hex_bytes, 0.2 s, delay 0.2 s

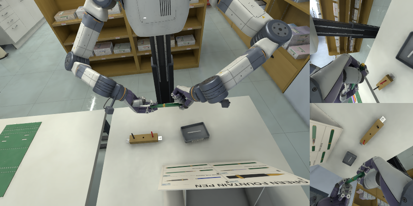R -61 523 425, 98 16 6, -16 99 2, 3, tips 13 37 124, 25 59 126, 6 52 124, -10 40 58, -21 41 53. L 31 545 424, -64 75 -15, 3 -16 -99, 0, tips 36 -57 107, 21 -42 63, 5 -40 64, -10 -37 59, -22 -37 55. Base. Camera 755, -9 76 64, 99 11 0

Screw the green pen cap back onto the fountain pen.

80D7F58048017C9D39FFF8008008007F57F17FF800800800800800800800800800800800800800800800FFF800800800800800800800800800800800800800800800800800800
